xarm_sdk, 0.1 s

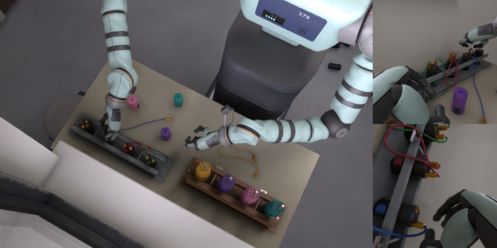R 585 -362 108, 53 -47 -71, 69 72 4, 8, tips 15 25 90, 15 54 92, 5 37 62. L 451 -106 110, -18 -68 -71, -97 26 0, 8, tips 15 -25 90, 15 -54 91, 5 -36 62. Base. Camera 754 12 1312, -26 -12 -96, -48 88 2
right.set_servo_cartesian([584.5, -361.6, 108.2, 176.9, 44.7, 133.8])
right.set_gripper_position(84)
right.move_thumb(14.7, 24.7, 90.2)
right.move_index(14.8, 54.0, 91.7)
right.move_middle(4.9, 36.5, 61.9)
left.set_servo_cartesian([451.4, -105.9, 109.8, -180.0, -45.1, -105.0])
left.set_gripper_position(86)
left.move_thumb(14.7, -24.6, 90.4)
left.move_index(14.6, -54.4, 91.4)
left.move_middle(4.9, -36.4, 61.7)
base.move(0.0, 0.0, 0.0)

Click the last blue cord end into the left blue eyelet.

right.set_servo_cartesian([570.9, -349.4, 123.3, 175.2, 38.2, 133.2])
right.move_thumb(14.8, 24.6, 90.2)
right.move_index(14.4, 54.5, 91.5)
right.move_middle(4.7, 36.8, 61.7)
left.set_servo_cartesian([451.2, -105.8, 109.8, -180.0, -45.1, -105.0])
left.set_gripper_position(90)
left.move_thumb(14.7, -24.7, 90.4)
left.move_index(14.5, -54.1, 91.2)
left.move_middle(4.8, -36.5, 62.0)
base.move(0.0, 0.1, 0.0)
